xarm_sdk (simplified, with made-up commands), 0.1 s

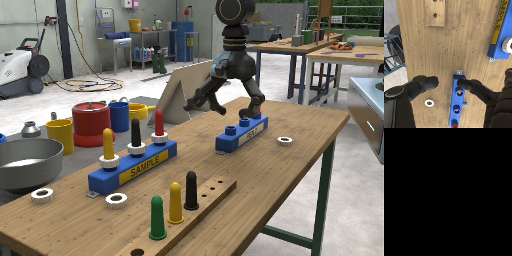R 455 -136 140, 0 -1 -100, 95 -32 0, 38, tips 0 -32 158, 30 125 157, 0 29 160, -30 123 159. Base. Camera 349 837 425, 21 -93 -31, -98 -22 0
arm.set_servo_cartesian([455.4, -135.9, 140.2, -179.9, 0.5, 71.4])
arm.set_gripper_position(213)
arm.move_thumb(0.0, -32.0, 157.9)
arm.move_index(30.3, 124.5, 156.9)
arm.move_middle(0.0, 29.4, 159.8)
arm.move_ring(-30.3, 122.7, 158.9)
base.move(0.0, 0.0, 0.0)

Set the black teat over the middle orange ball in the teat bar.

arm.set_servo_cartesian([464.4, -80.1, 142.1, -179.8, 0.1, 71.5])
arm.set_gripper_position(211)
arm.move_thumb(0.0, -31.8, 157.8)
arm.move_index(30.3, 124.6, 156.8)
arm.move_middle(0.0, 29.6, 159.8)
arm.move_ring(-30.3, 125.2, 156.4)
base.move(0.1, 0.0, 0.0)
